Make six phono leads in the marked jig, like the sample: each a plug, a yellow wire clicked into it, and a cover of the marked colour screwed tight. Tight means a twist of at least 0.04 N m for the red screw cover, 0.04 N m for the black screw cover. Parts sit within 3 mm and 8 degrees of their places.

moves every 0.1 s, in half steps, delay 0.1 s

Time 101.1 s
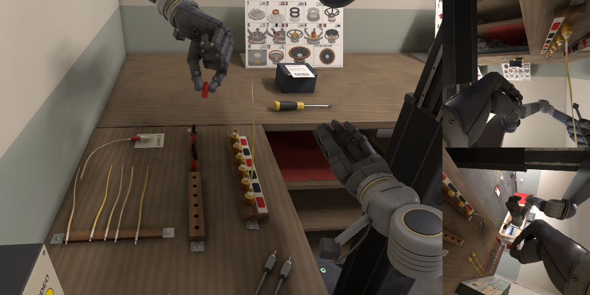C534 R498554379490559420599501488000t515537625i516558626m507544566r490541558l478541552e507519491 L548575372454454576461434436000t515459623i522449626m504450625r488449622l473447609e639566315

R553420475496512500500
R562440482498512500500
R561476484498510498500e511480509
R553508485498508498500e503508508
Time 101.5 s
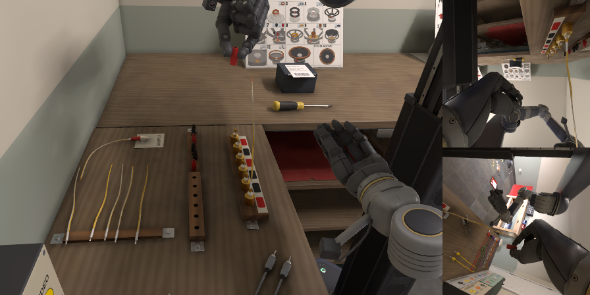C534 R510539373482558421598501479000t515537625i516558626m507544566r490541558l478541552e509508491 L548575372454454576461434436000t515459623i522449626m504450625r488449622l473447609e639566315

R533516490498506500500e499516504
Re498510500
hold
hold
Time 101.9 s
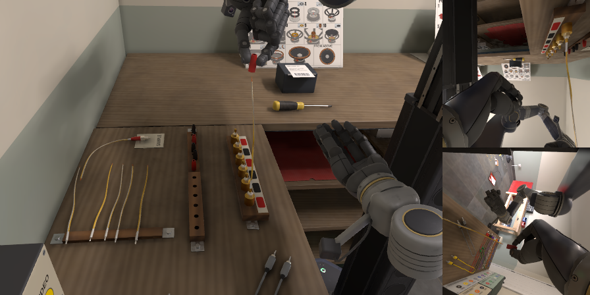C534 R516541371480558421597500475000t515537625i516558626m507544566r490541558l478541552e509509492 L548575372454454576461434436000t515459623i522449626m504450625r488449622l473447609e639566315

hold
R504500503
R505502505
R504506503
R502512502
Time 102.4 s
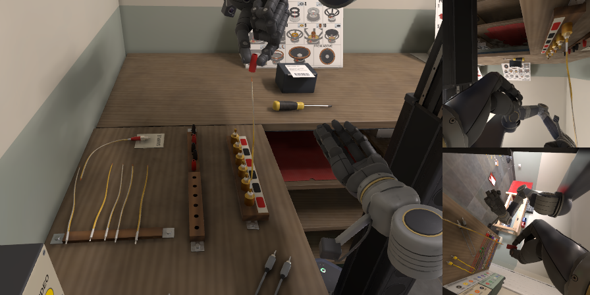C534 R516541372480557421597500475000t515537625i516558626m507544566r490541558l478541552e509509493 L548575372454454576461434436000t515459623i522449626m504450625r488449622l473447609e639566315

R502514500
R502514500t502508498i501491497r499501500
R502516502
R504520501
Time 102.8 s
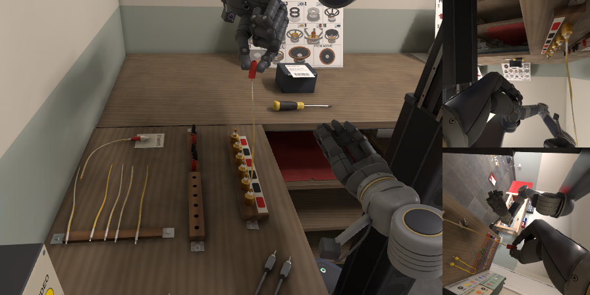C534 R516544372480557421597500475000t515537625i516558626m507544566r490542558l478541552e509511493 L548575372454454576461434436000t515459623i522449626m504450625r488449622l473447609e639566315

R510524503
R515530504
R517534506t500510497
R519534506
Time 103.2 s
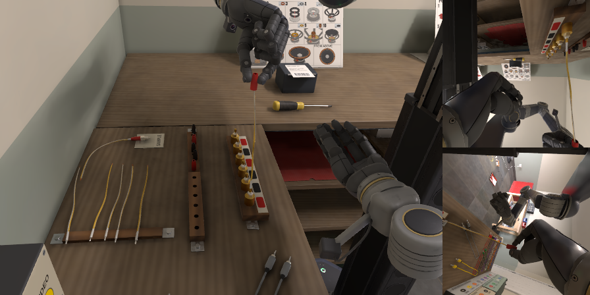C534 R517550372480557421597500475000t515536625i516557626m507544566r490542558l478541552e509513493 L548575372454454576461434436000t515459623i522449626m504450625r488449622l473447609e639566315

R513522504
hold
hold
hold
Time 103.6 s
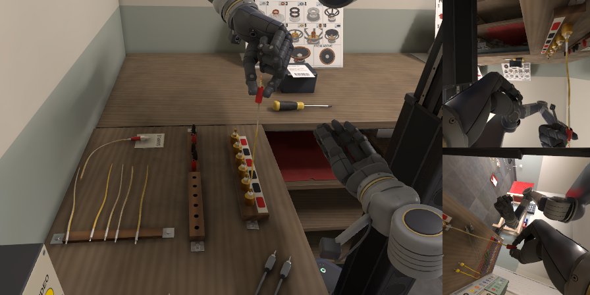C534 R520555373480557421597500475000t514536625i516557626m507544566r490542558l478541552e509516494 L548575372454454576461434436000t515459623i522449626m504450625r488449622l473447609e639566315

R500514502500488500500t502511497i502490497m500500499r500500499
R498530502500474500500i502489496m500501498
R496548502500462500500r500501498l500500499
R495562505502452500500m500500498
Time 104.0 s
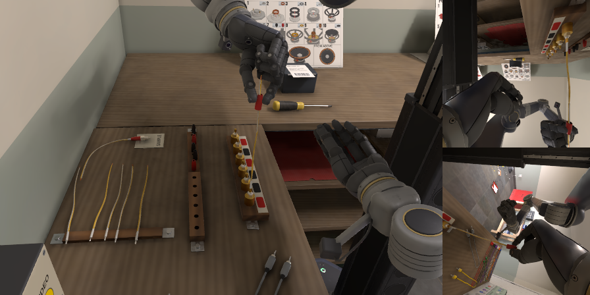C534 R519560374490557419599500488000t515537625i516557626m507545564r490542558l478541552e507520492 L548575372454454576461434436000t515459623i522449626m504450625r488449622l473447609e639566315

R495576507502448500500t501512496m500500499l500501499
R497586504502446502500
R499586504502446502500
R498582502504446501500
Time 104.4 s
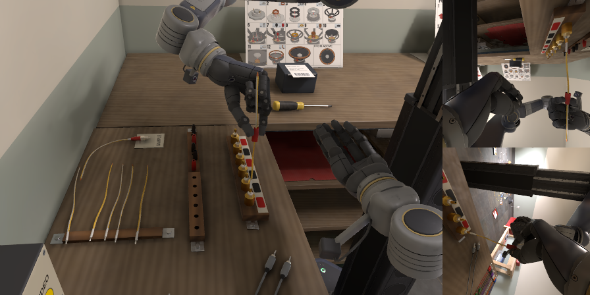C534 R519577375523558422596500528000t515537625i516557626m507545563r490543556l478542551e501532479 L548575372454454576461434436000t515459623i522449626m504450625r488449622l473447609e639566315

R496576500504448501500
R496566499502448502500
R496554499502448504500
R498542498502446504500
